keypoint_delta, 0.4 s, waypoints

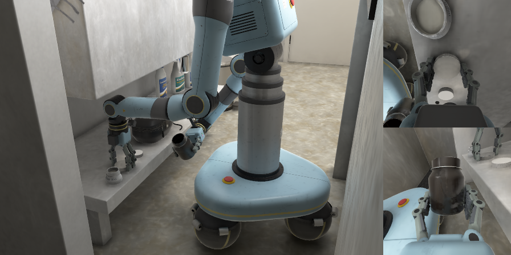R -43 655 1263, -34 12 -93, -91 23 36, 69. L -270 648 1150, -1 100 0, -91 0 41, 58. Camera 657, -1 40 92, 100 3 0

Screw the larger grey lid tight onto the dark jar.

R500500500488502505512496495 L504487501513501497492500510
